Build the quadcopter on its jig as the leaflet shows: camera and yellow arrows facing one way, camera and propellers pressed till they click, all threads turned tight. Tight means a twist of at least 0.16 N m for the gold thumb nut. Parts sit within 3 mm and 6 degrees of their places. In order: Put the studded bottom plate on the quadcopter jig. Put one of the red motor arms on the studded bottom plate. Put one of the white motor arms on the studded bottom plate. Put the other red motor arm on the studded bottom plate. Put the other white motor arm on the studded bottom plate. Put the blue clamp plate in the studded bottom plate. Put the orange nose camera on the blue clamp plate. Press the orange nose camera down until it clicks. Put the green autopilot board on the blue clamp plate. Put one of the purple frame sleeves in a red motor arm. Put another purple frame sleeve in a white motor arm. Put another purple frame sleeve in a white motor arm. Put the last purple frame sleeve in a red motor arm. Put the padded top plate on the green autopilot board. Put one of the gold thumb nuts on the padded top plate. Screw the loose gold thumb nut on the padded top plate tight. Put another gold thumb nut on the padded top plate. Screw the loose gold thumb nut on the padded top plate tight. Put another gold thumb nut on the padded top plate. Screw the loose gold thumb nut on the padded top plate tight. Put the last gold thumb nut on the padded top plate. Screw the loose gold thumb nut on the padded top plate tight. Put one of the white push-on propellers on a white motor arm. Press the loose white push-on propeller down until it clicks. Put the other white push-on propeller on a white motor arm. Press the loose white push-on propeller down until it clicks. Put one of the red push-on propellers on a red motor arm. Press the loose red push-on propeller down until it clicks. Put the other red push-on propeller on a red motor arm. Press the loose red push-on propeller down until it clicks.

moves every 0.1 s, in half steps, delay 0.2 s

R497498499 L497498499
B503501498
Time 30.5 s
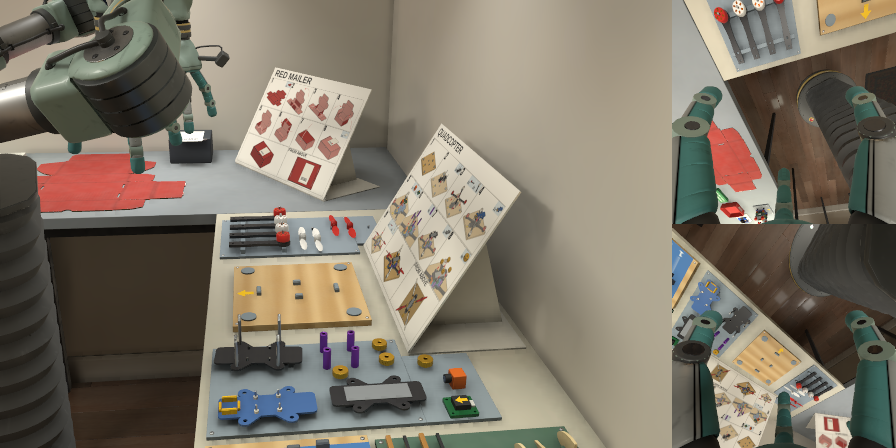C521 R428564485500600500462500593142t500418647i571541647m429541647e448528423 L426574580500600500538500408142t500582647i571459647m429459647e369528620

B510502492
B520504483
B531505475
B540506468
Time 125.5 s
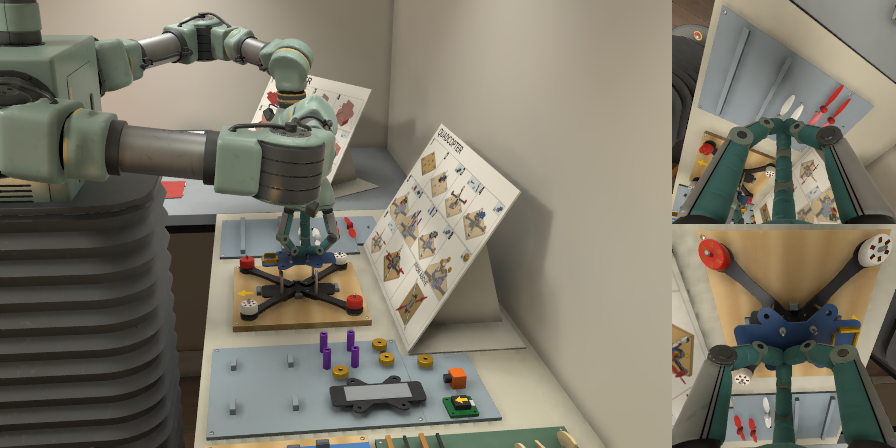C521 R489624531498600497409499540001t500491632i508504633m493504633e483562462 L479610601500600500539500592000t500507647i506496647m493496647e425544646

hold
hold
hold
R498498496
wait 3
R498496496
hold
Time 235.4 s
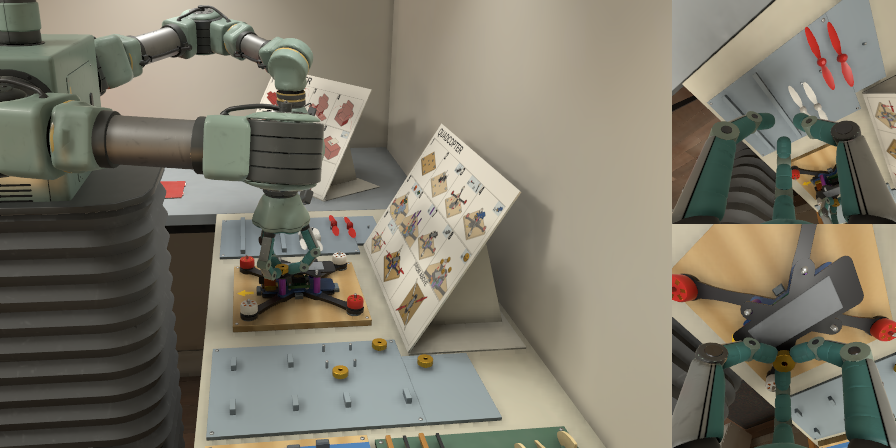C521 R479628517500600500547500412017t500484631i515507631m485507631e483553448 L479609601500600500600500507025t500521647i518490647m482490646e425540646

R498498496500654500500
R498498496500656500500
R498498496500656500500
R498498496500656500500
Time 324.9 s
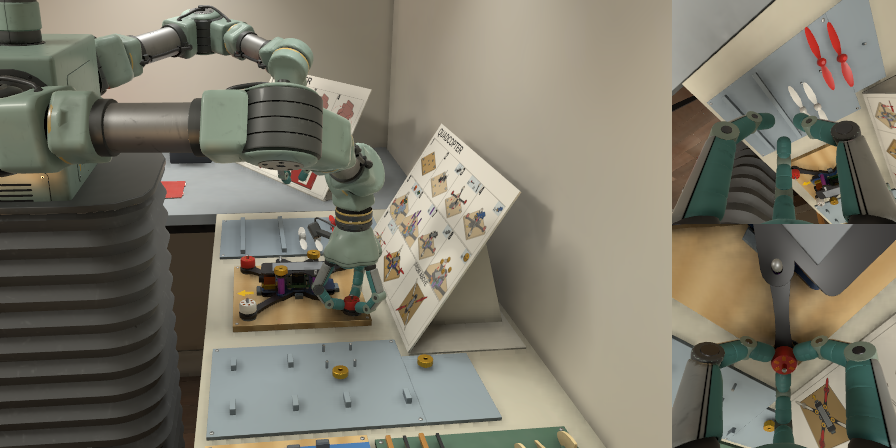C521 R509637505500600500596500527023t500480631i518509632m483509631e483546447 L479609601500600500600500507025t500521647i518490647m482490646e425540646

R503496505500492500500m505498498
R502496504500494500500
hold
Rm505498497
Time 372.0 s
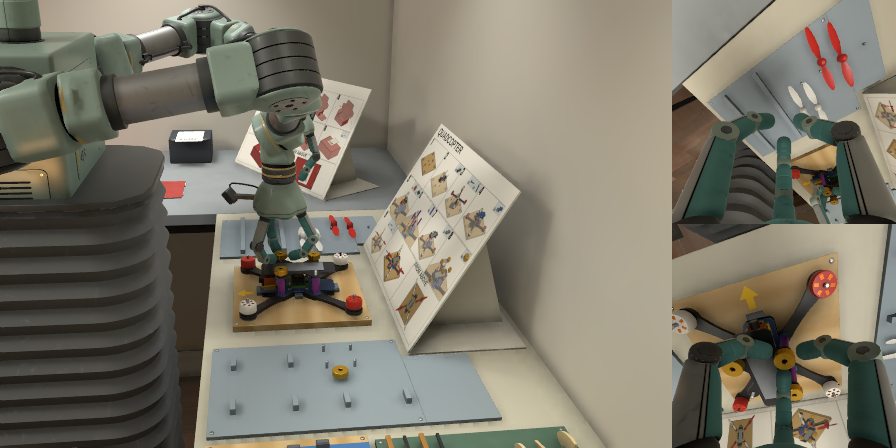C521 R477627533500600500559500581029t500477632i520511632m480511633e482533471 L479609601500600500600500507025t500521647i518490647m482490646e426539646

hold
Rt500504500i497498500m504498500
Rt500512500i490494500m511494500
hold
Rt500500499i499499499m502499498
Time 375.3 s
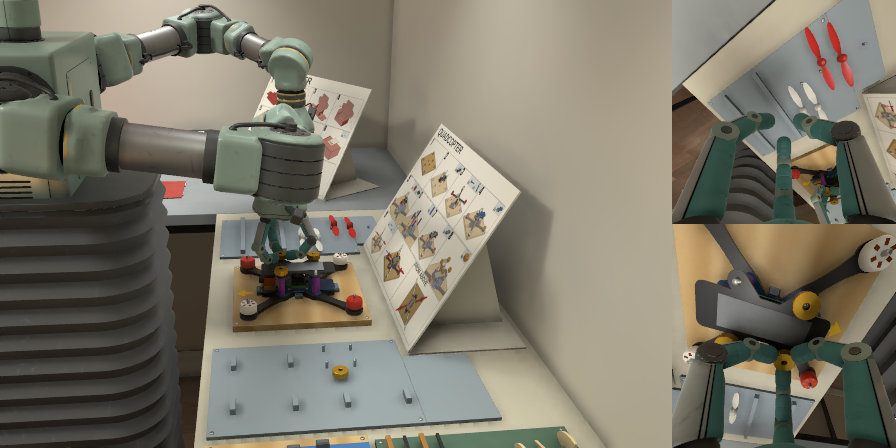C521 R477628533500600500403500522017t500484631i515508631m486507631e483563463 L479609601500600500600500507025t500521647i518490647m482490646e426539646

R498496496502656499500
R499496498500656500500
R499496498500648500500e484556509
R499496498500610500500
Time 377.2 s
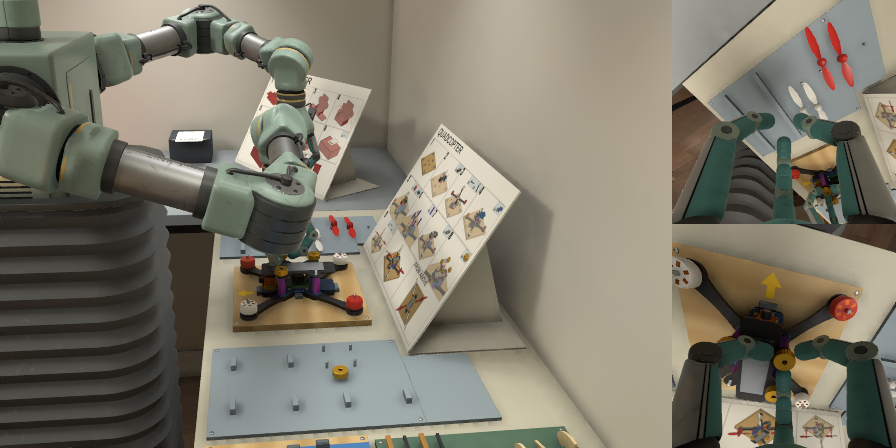C521 R477628533500600500520500598026t500478631i519510632m482510632e479579463 L479609601500600500600500507025t500521647i518490647m482490646e425539646

R499494498500386500500t500499501i501501501
R499494498500358500500
R498496496500348500500
R498498496500344500500
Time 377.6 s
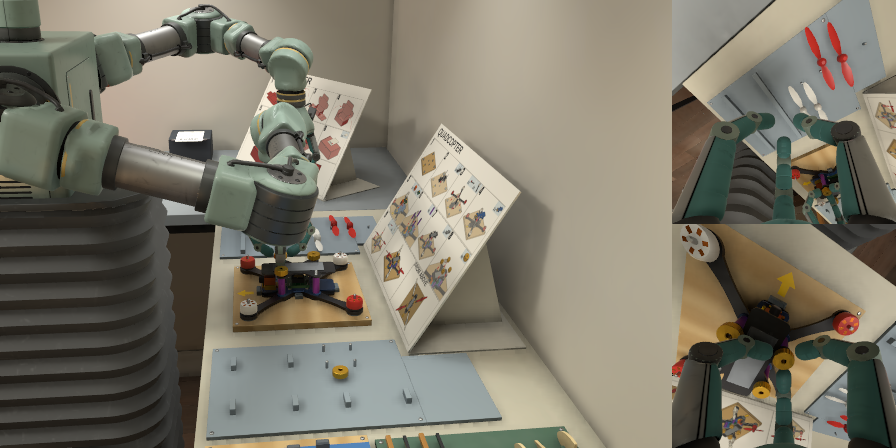C521 R477627533500600499483501599029t500478632i520511632m481511632e480576463 L479609601500600500600500507025t500521647i518490647m482490646e425539646

R496498497500344500500
R499498498500344500500
R499496498500344500500
R499496498500344500500
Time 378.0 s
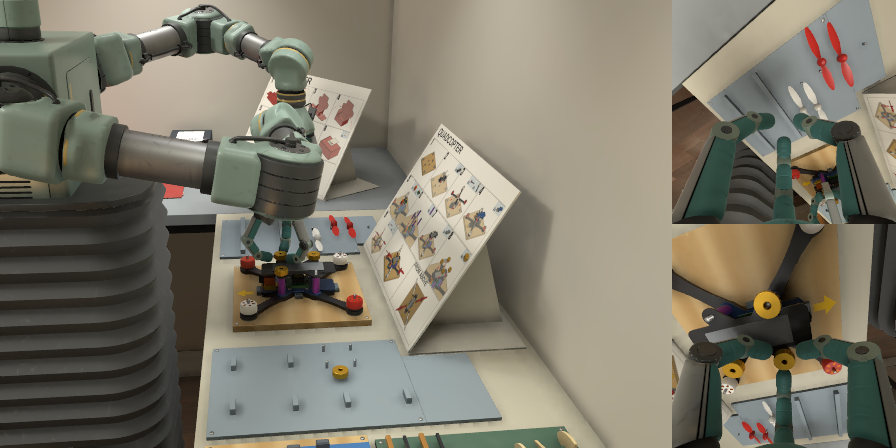C521 R477627533501600500416501554029t500477633i520511633m481511632e482567463 L479609601500600500600500507025t500521647i518490647m482490646e426539646

R496496497500344500500
R496498497500344500500
R497498499500342500500
R499498498498342501500
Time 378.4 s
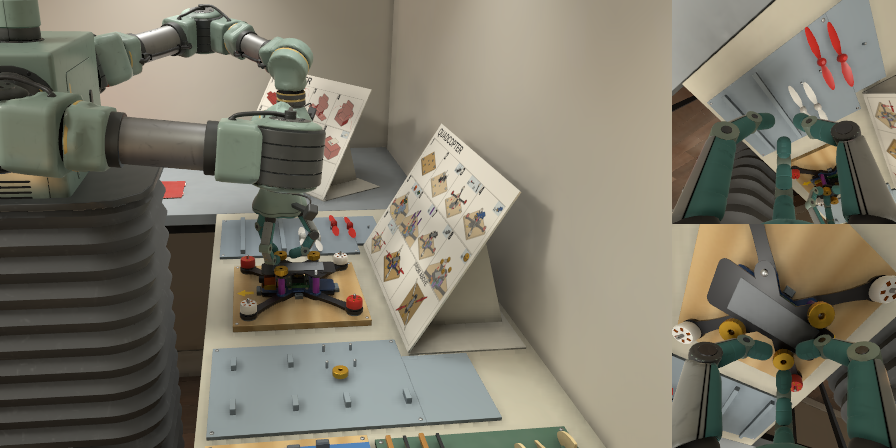C521 R477627533501600500404501473029t500477633i520511633m481511632e483559463 L479609601500600500600500507025t500521647i518490647m482490646e425539646

R499498498500342500500
R498498496500344500500e499466507
R498496496500344500500
R498496496500344500500
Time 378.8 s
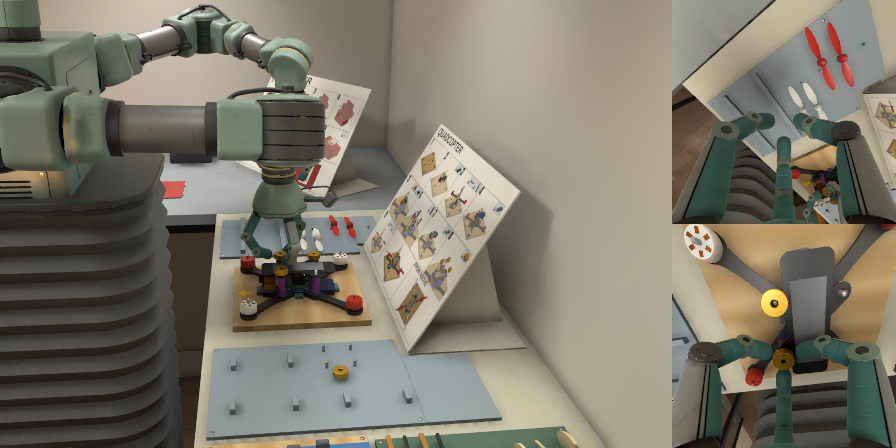C521 R477627533501600500456500410029t500477633i520511633m481511632e484551465 L479609601500600500600500507025t500521647i518490647m482490646e425539646

R499496498500342500500
R499498498498342501500
R499498498500344500500
R497498499500344500500
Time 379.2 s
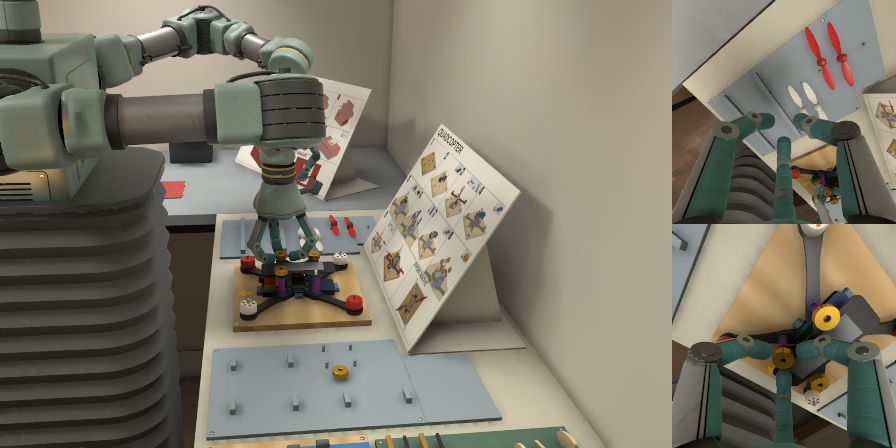C521 R477627533500600500538500407029t500477633i520511633m481511632e484546466 L479609601500600500600500507025t500521647i518490647m482490646e425540646

R499496498500344500500
R498498496500342500500
R498496496500342500500
R498498496500342500500
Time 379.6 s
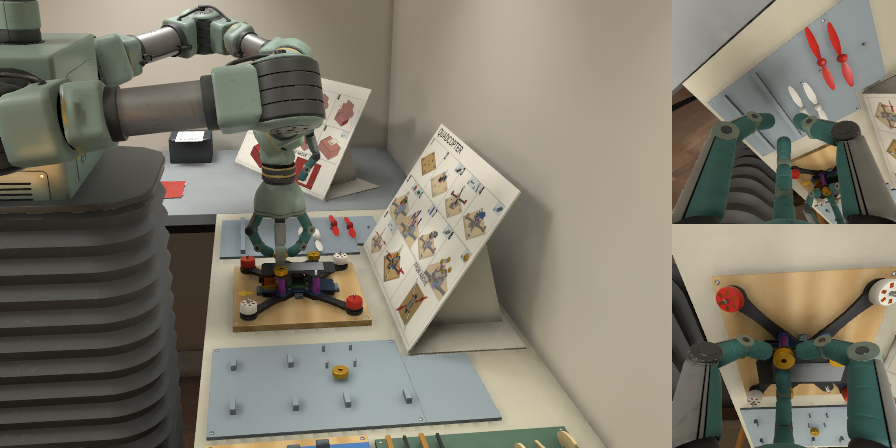C521 R477627533500600500594500466029t500477633i520511633m481511632e483540468 L479609601500600500600500507025t500521647i518490647m482490646e425540646

R497496499500344500500
R497498499500344500500
R499498498499368498500
R499498498499412498500
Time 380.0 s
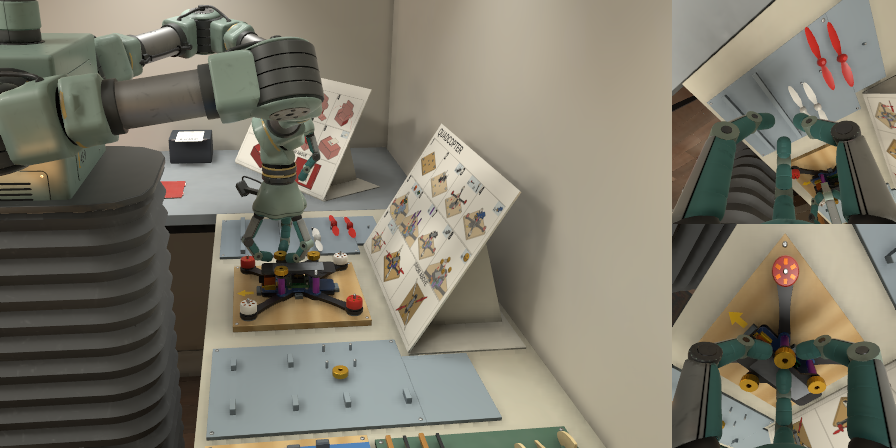C521 R477627533500600500588500548029t500477633i520511633m481511632e482536470 L479609601500600500600500507025t500521647i518490647m482490646e425540646

hold
hold
hold
hold
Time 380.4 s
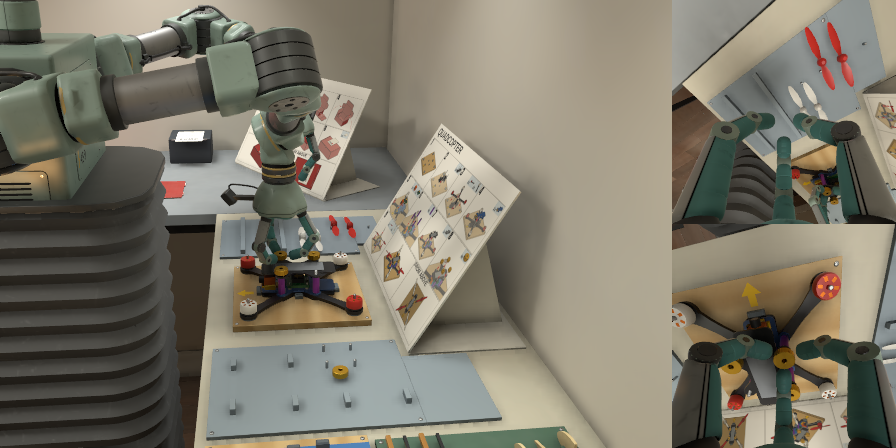C521 R477627533501600500555500583029t500477633i520511633m481511632e481533471 L479609601500600500600500507025t500521647i518490647m482490646e425540646

Rt500505500i496498500m503498501
Rt500512500i489494500m510495501
Rm510494500
Rt500501498i497498497m503498497
Rt500504494i492495491m507496492
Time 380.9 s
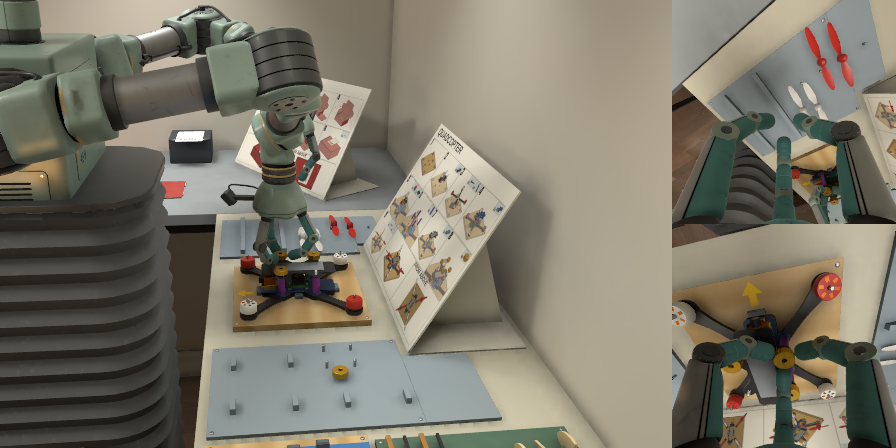C521 R477627533501600500555500584022t500482633i517510633m483509633e481533472 L479609601500600500600500507025t500521647i518490647m482490646e425540646

Rt500509491i487492486m513493487
R498498496500508500500t500506495i491495492m508496493
R498496496500548500500t500505497i492495495m507496495
R498496496500592500500
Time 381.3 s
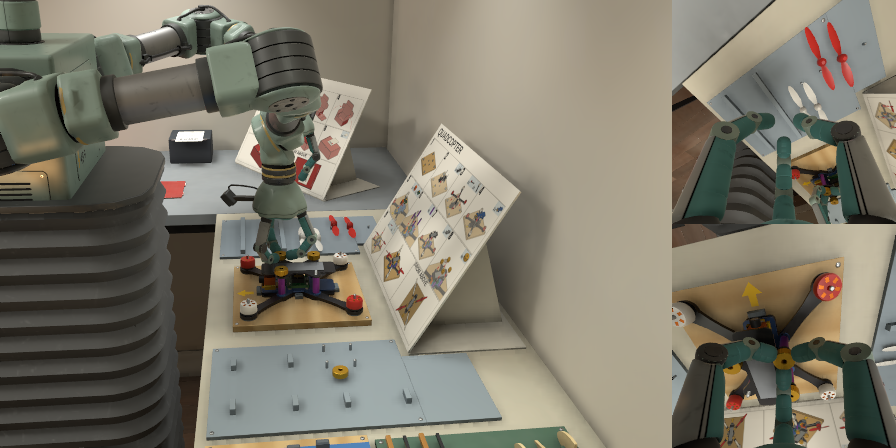C521 R477628533501600500555500584017t500483631i515508631m486508631e481534472 L479609601500600500600500507025t500521647i518490647m482490646e425540646

R496496497500630500500
R497496499502648499500
R497496499502656499500t500506496i490495494m508496495
R499496498502658499500t500507496i489494493m509495494e508536482
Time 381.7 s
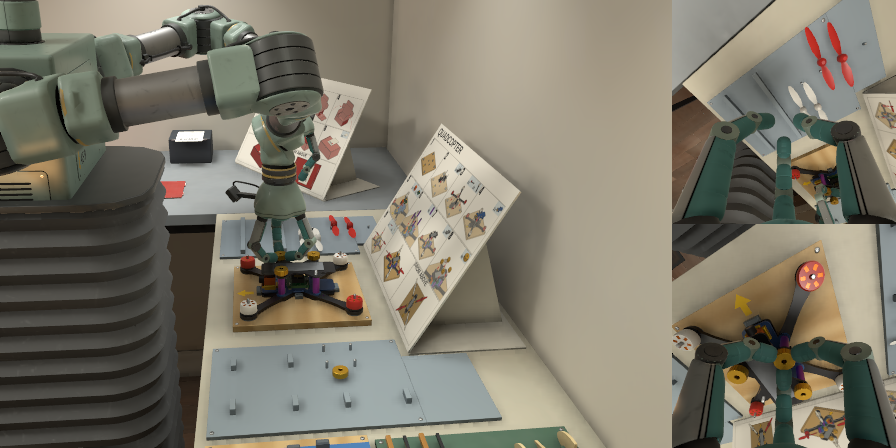C521 R477628533500600499581500559018t500483631i516508631m486508631e482535471 L479609601500600500600500507025t500521647i518490647m482490646e425540646

R498496496502658499500t500508495i487494492m510494493
R498496496502658499500t500509494i487493491m511493492
R498496496502658499500
R499496498502656499500
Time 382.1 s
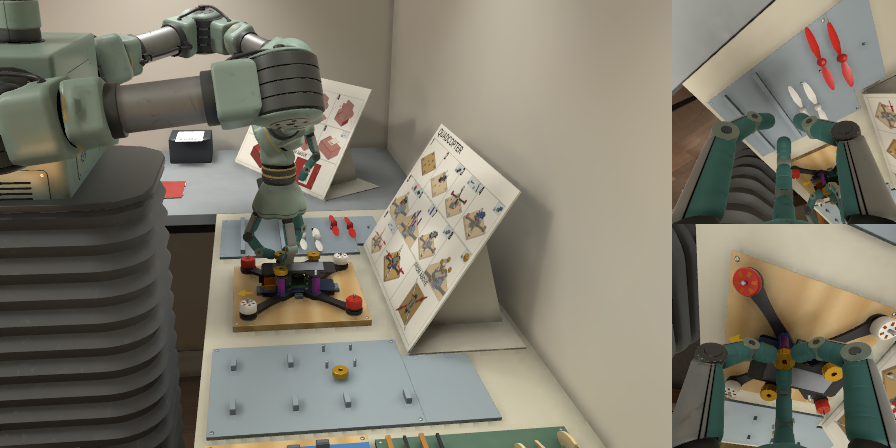C521 R477628533500600500598500479017t500483631i515508631m486508631e483539469 L479609601500600500600500507025t500521647i518490647m482490646e425539646

R499496498502656499500
R499496498502656499500
R499498498500658500500
R499496498500658500500
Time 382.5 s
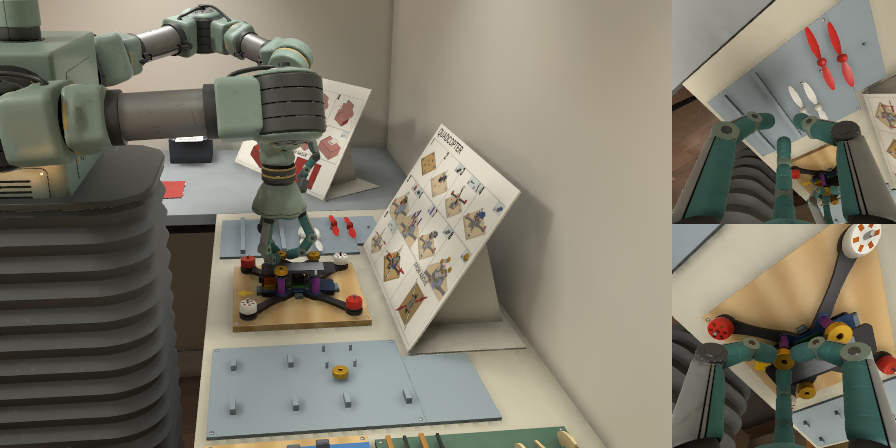C521 R477628533501600500550500413017t500483631i515508631m486508631e483545467 L479609601500600500600500507025t500521647i518490647m482490646e425539646

R499496498500658500500
R499496498502658499500
R498496496502658499500
R498496496502658499500
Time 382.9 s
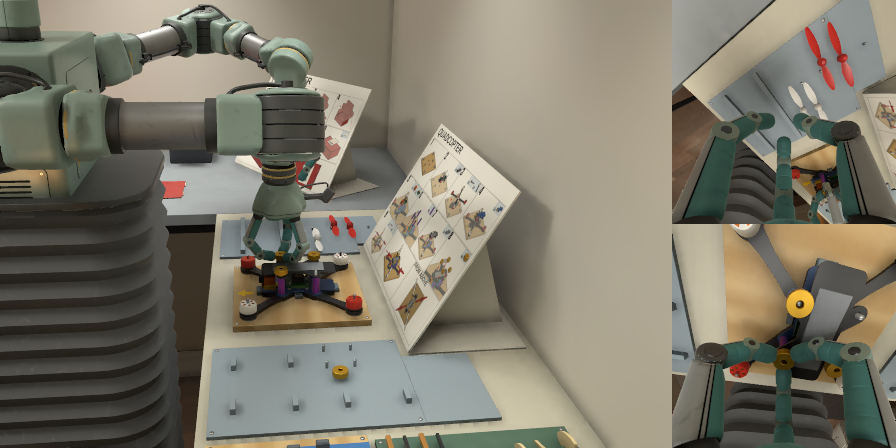C521 R477628533500600499468499405017t500483631i515508631m486508631e484550465 L479609601500600500600500507025t500521647i518490647m482490646e426539646

R500496496502656499500
R498496496500656500500
R498498496500656500500
R498498496500658500500
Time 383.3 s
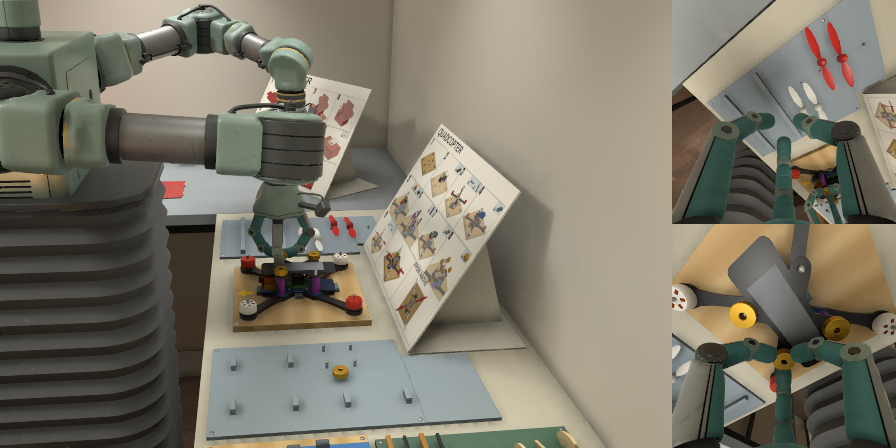C521 R477628533500600500408500461017t500483631i515508631m486508631e484557464 L479609601500600500600500507025t500521647i518490647m482490646e426539646

R498498496500658500500e492556498
R498496496500658500500
R498496496500658500500
R498496496500658500500
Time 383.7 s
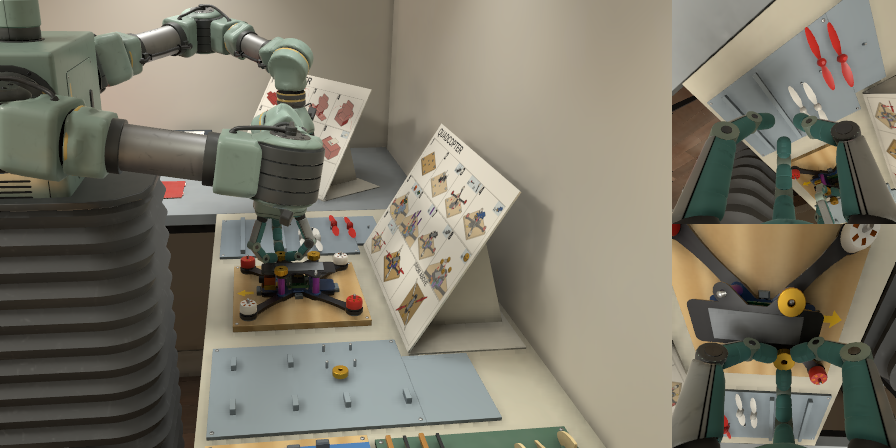C521 R477628533500600500409500543017t500483631i515508631m486508631e483565463 L479609601500600500600500507025t500521647i518490647m482490646e426539646

R498496496500656500500
R498496496500648500500
R498496496500610500500
hold
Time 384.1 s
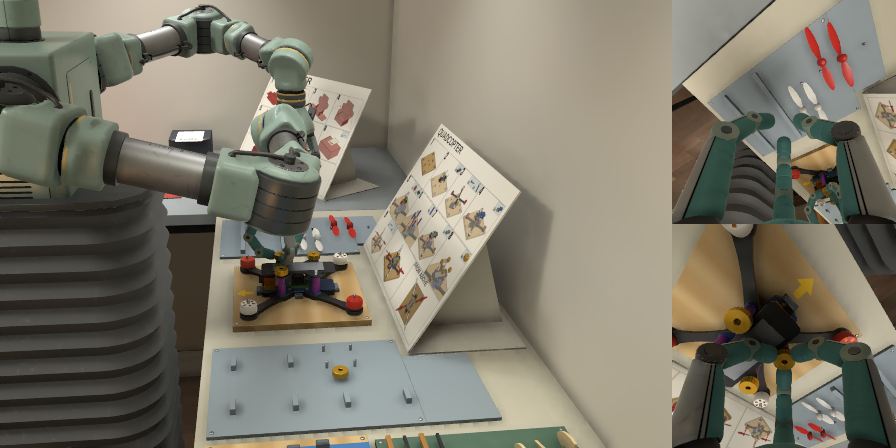C521 R477628533500600500472500596017t500484631i515508631m486508631e481573463 L479609601500600500600500507025t500521647i518490647m482490646e426539646

hold
hold
Ri487494491m510492493
R496496497500500500500
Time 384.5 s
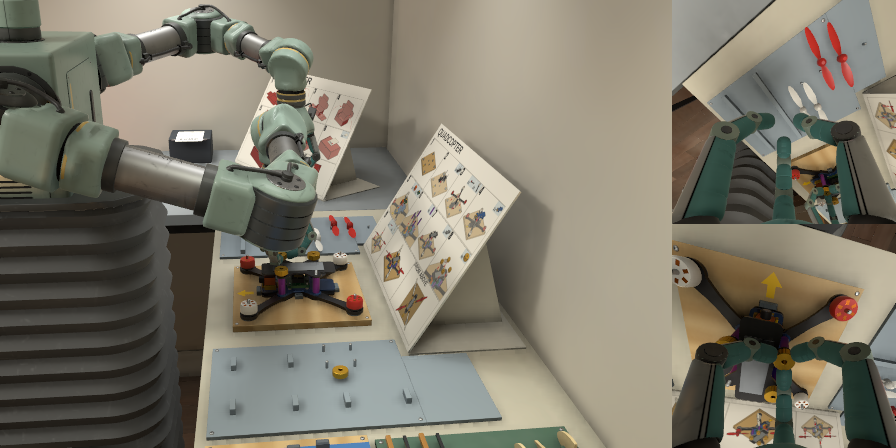C521 R477628533500600500519500598017t500484631i515508631m486508631e480578463 L479609601500600500600500507025t500521647i518490647m482490646e426539646

hold
hold
Rt500507495i489494492m508494494
R499496498t500504498i495497497m505497498
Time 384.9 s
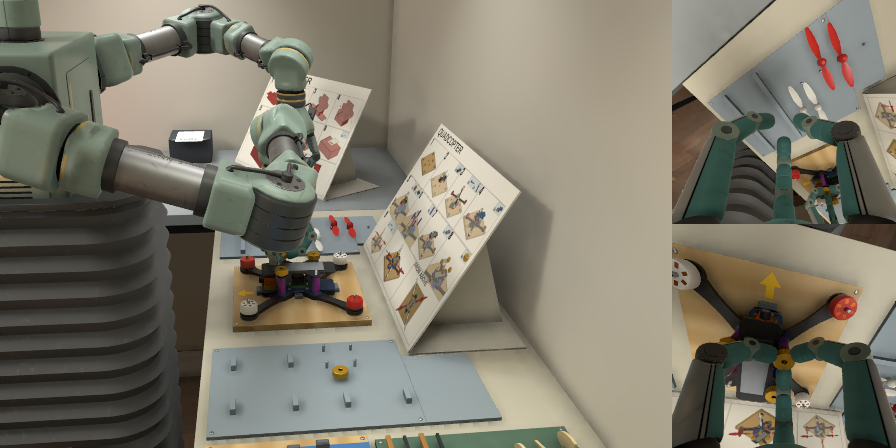C521 R477628533500600500521500598017t500484631i515508631m486508631e480578463 L479609601500600500600500507025t500521647i518490647m482490646e426539646

Rt500500501i500499500m501500500
Rt500498500i501500500m499501500
Rt500497500i502501500m498501500
Rt500496499i503501499m497502499
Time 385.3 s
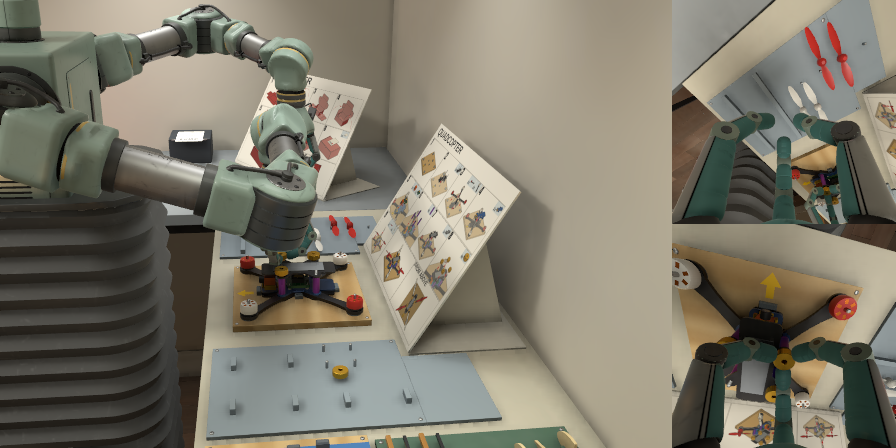C521 R477628533500600500520500598019t500483632i516509632m485508632e480578463 L479609601500600500600500507025t500521647i518490647m482490646e426539646

Ri502501499
hold
Rt500499501i501501501m498501501
R496498497500474500500t500499501i501501501m499501501
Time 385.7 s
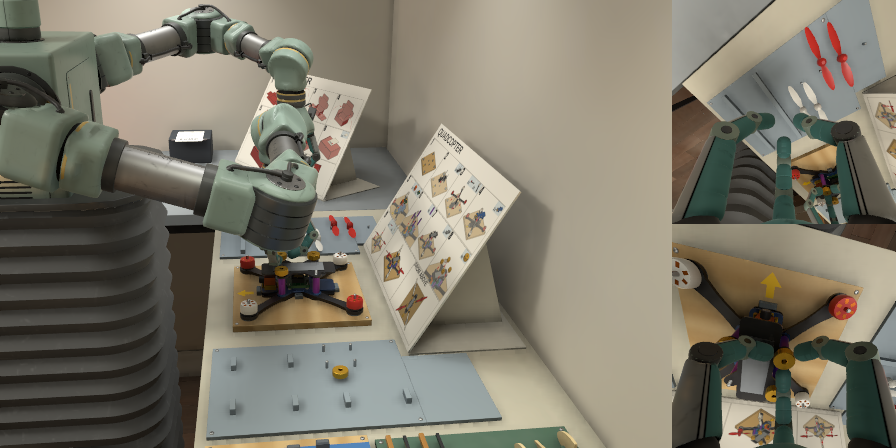C521 R477628533500600500520500598026t500479631i518510631m482510631e480577463 L479609601500600500600500507025t500521647i518490647m482490646e426539646

R496496497500430500500t500499501m499501501
R499494498500386500500
R499494498500358500500
R501496497500348500500e511454499
R498498496500344500500
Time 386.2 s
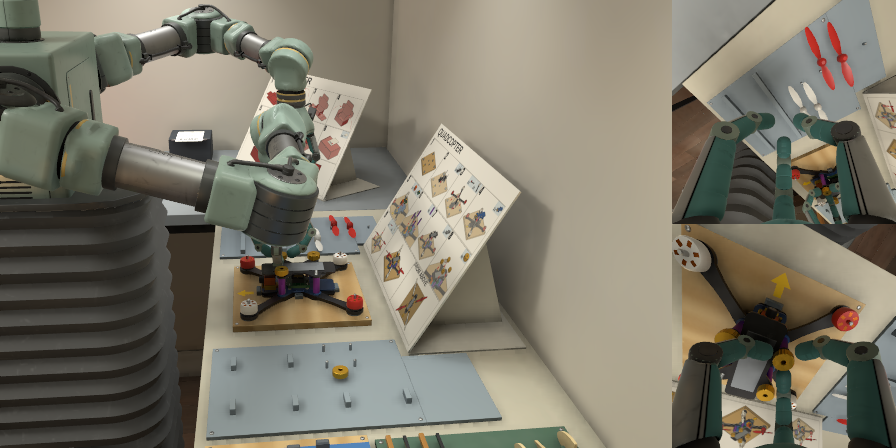C521 R477628533500600500493500600028t500478632i519511632m481511632e481575463 L479609601500600500600500507025t500521647i518490647m482490646e425539646

R498498496500344500500
R496498497500344500500
R499496498500344500500
R497496499500344500500
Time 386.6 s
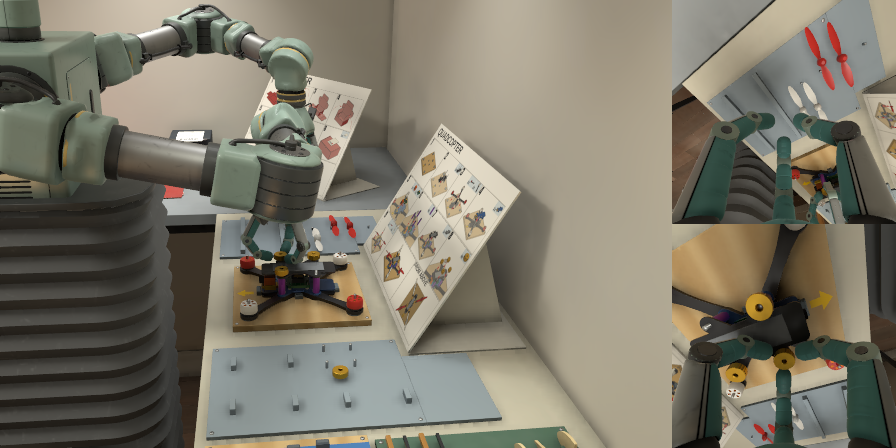C521 R477628533500600500422501563028t500477632i519511632m481511632e482567463 L479609601500600500600500507025t500521647i518490647m482490646e426539646

R499496498500342500500
R499498498500342500500
R499498498500342500500
R499498498500344500500
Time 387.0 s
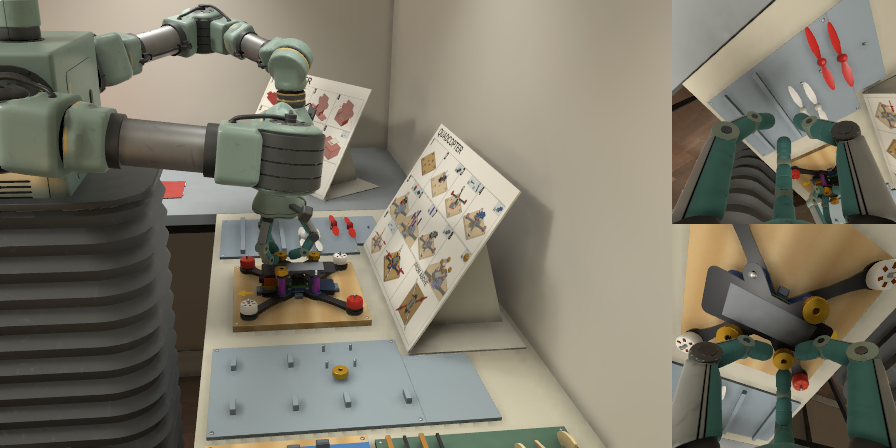C521 R477627533501600500401501484028t500478632i519511632m481511632e483559463 L479609601500600500600500507025t500521647i518490647m482490646e425539646

R498496496500344500500
R496496497500344500500
R496496497498344501500
R498498496500344500500
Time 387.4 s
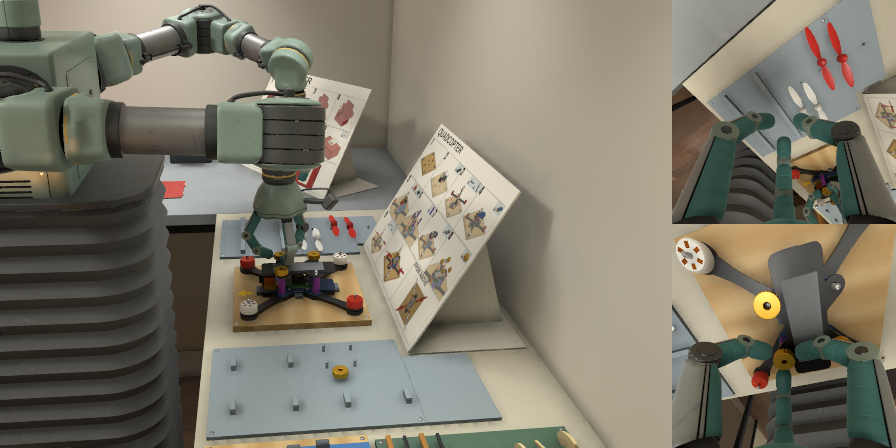C521 R477628533501600500447500415028t500477632i519511632m481511632e484551465 L479609601500600500600500507025t500521647i518490647m482490646e425539646

R499498498500344500500
R499498498500342500500
R499496498500342500500e497472511
R498498496500342500500
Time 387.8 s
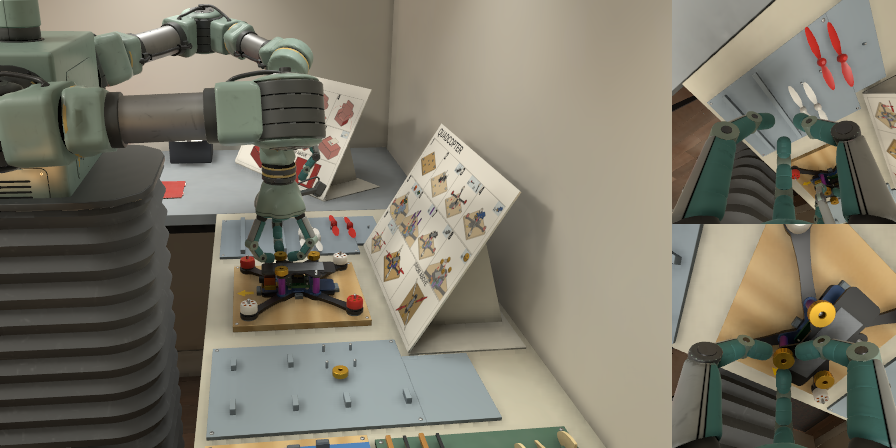C521 R477628533500600500527500404028t500477632i519511632m481511632e484545466 L479609601500600500600500507025t500521647i518490647m482490646e425539646

R498496496500344500500
R498498496500344500500
R499498498499344498500
R497498499500342500500
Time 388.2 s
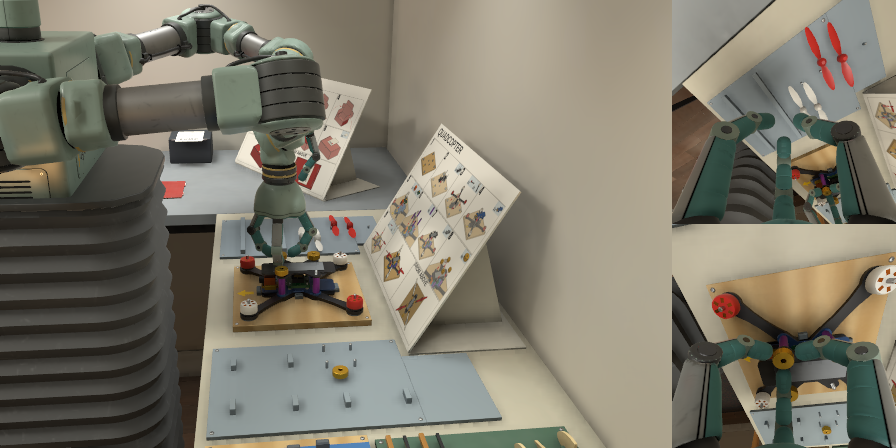C521 R477627533500600500590500457028t500477632i519511632m481510632e483540468 L479609601500600500600500507025t500521647i518490647m482490646e425539646

R497498499500342500500
R499496498498342501500
R498498496500368500500
R498496496499414498500
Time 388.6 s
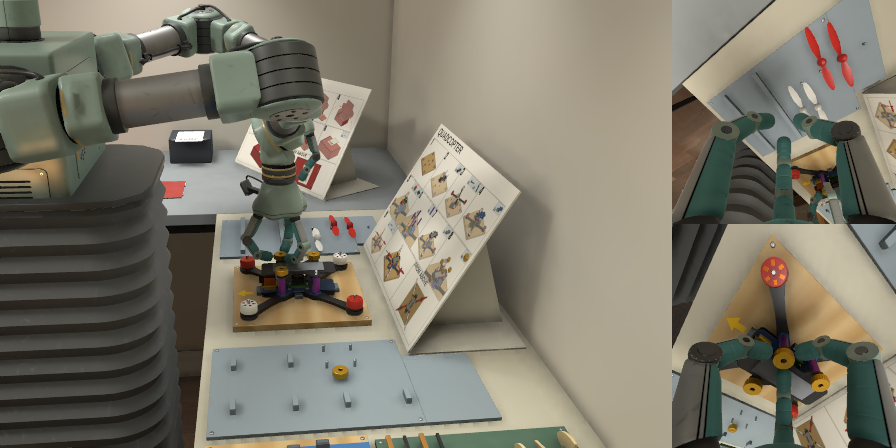C521 R477627533500600500592500538028t500477632i519511632m481511632e482536470 L479609601500600500600500507025t500521647i518490647m482490646e426539646

R496498497500458500500
hold
hold
R499498498
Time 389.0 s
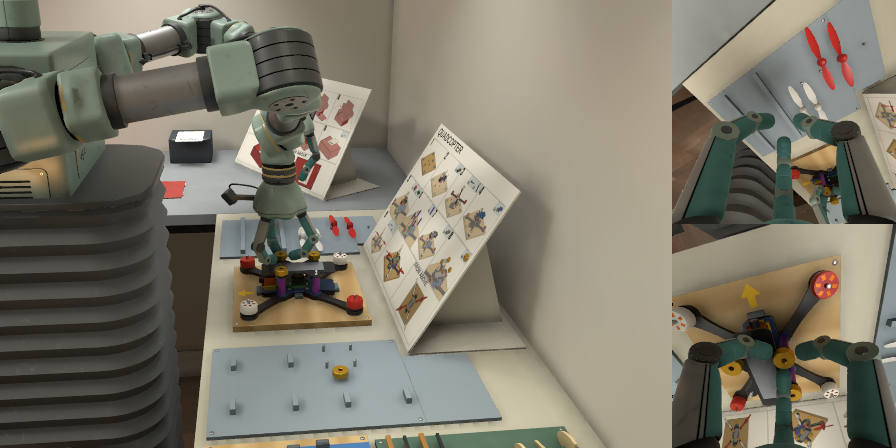C521 R477627533501600500557500582028t500477632i519511632m481511632e481533472 L479609601500600500600500507025t500521647i518490647m482490646e426539646

hold
hold
Rt500505500i497498500m503498500
Rt500512500i490494500m510495500
Rt500504500i497498500m504498500
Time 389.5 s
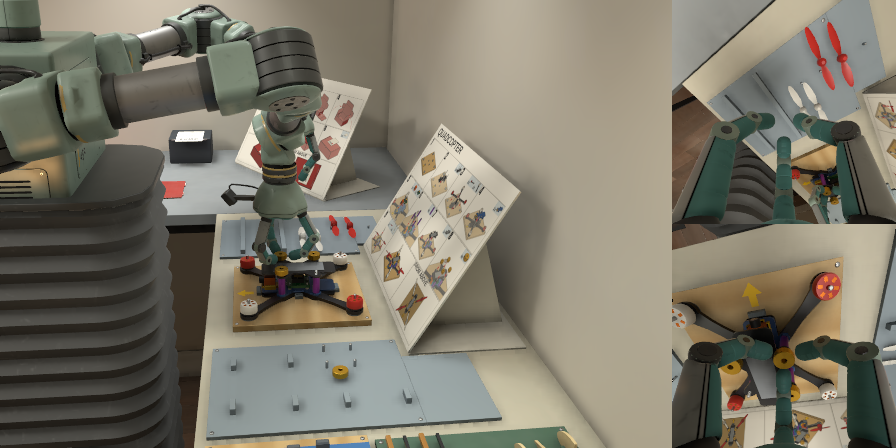C521 R477627533500600500555500583028t500478632i519511632m481511632e481533472 L479609601500600500600500507025t500521647i518490647m482490646e426539646

Rt500502498i497498497m504498497
Rt500505495i492495493m508496493
Rt500508494i488493491m511494491
R499496498500508500500t500506496i491495494m508496494
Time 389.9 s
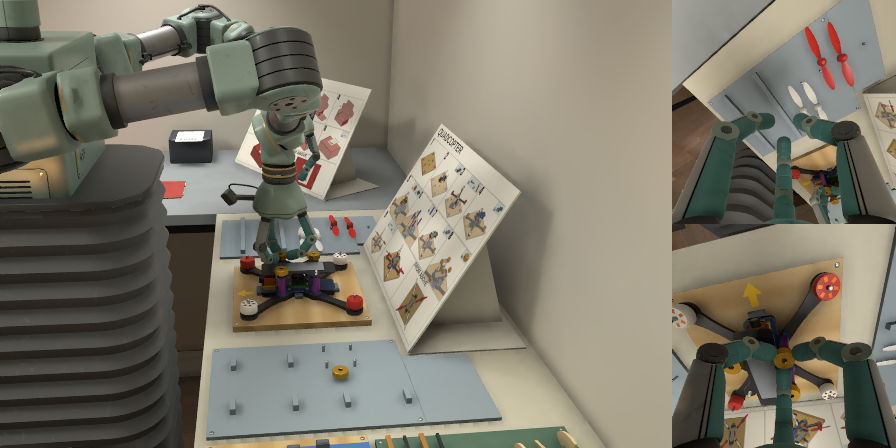C521 R477627533500600500555500583019t500482632i516509632m485509632e481533472 L479609601500600500600500507025t500521647i518490647m482490646e426539646

R499496498502546499500
R499496498502592499500m507496496
R498496496502630499500
R498496496500648500500
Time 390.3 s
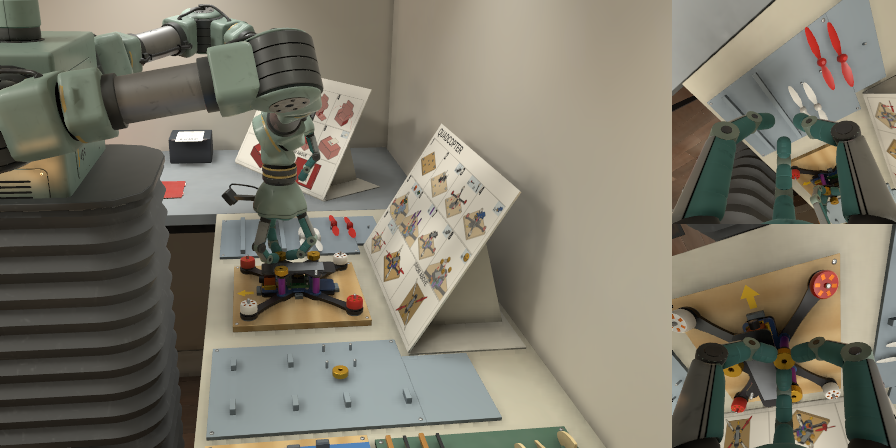C521 R477628533500600500564500577018t500483631i515508631m486508631e482534472 L479609601500600500600500507025t500521647i518490647m482490646e426539646

R498496496500654500500m507495495
R499496498500656500500t500507496i489495493m509494494e506534490
R499496498500658500500t500508495i488494492m510494492
R499496498502658499500t500509494i488494491m511494492
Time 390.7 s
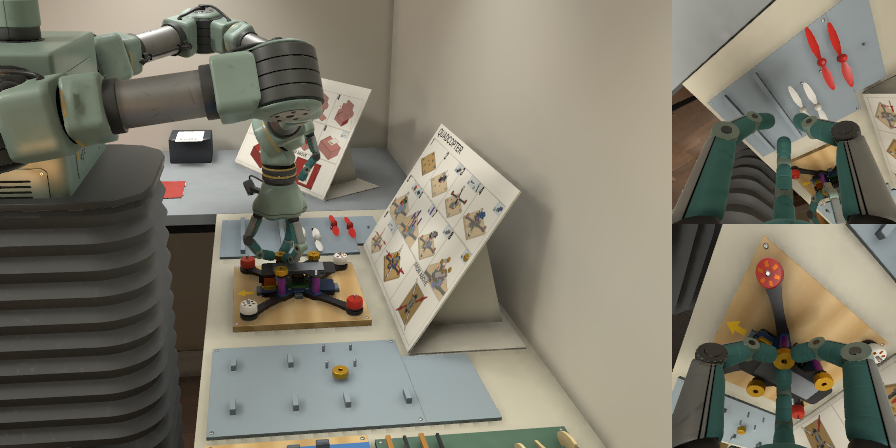C521 R477628533500600500599500511018t500483632i515508631m486508631e482536470 L479609601500600500600500507025t500521647i518490647m482490646e425539646

R499496498502658499500
R499496498502658499500
R499496498500658500500
R498496496500658500500
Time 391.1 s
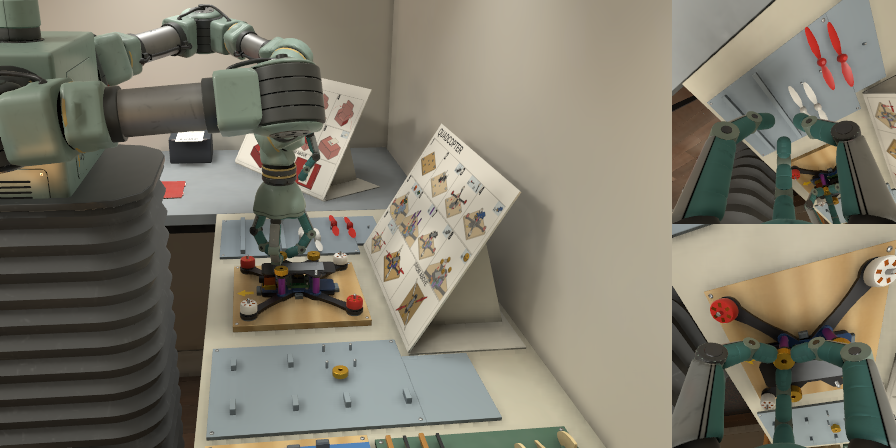C521 R477628533500600500574500433017t500483631i515508631m485508631e483542468 L479609601500600500600500507025t500521647i518490647m482490646e425539646

R499496498500656500500
R499498498502656499500
R498498496502656499500
R498496496502658499500
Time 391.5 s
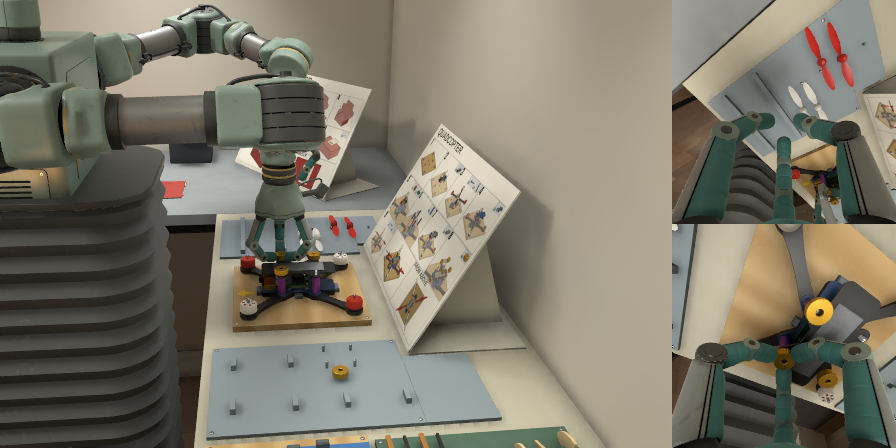C521 R477628533500600500499500400017t500483631i515508631m485508631e484547466 L479609601500600500600500507025t500521647i518490647m482490646e426539646

R498496496500658500500
R498496496500658500500e498552492
R498496496500656500500
R498498496500656500500
